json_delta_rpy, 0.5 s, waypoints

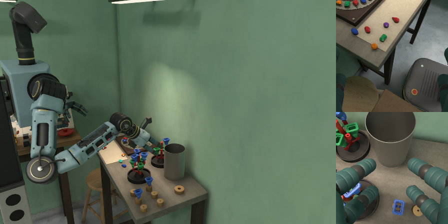R 424 -387 202, 70 4 -72, 5 -100 0, 34, tips 19 -25 131, 19 25 131, -19 25 131, -19 -25 131. L 312 282 157, 27 -76 -59, -93 -37 5, 112, tips 19 66 131, 19 -66 131, -19 -66 131, -19 66 131. Base. Camera -127 -1200 741, 57 74 -36, 80 -61 2

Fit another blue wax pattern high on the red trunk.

{"right": {"position": {"x": -100.1, "y": -59.0, "z": -91.3}, "rotation": {"roll": -0.1, "pitch": 0.3, "yaw": -0.1}, "grip": 0.31, "thumb": {"thumb_x": 0.0, "thumb_y": -0.3, "thumb_z": 0.0}, "index": {"index_x": 0.0, "index_y": 0.1, "index_z": -0.1}, "middle": {"middle_x": 0.0, "middle_y": 0.1, "middle_z": -0.1}, "ring": {"ring_x": 0.0, "ring_y": -0.1, "ring_z": -0.1}}, "left": {"position": {"x": -0.7, "y": 0.2, "z": 0.1}, "rotation": {"roll": 0.1, "pitch": 0.0, "yaw": 0.0}}}
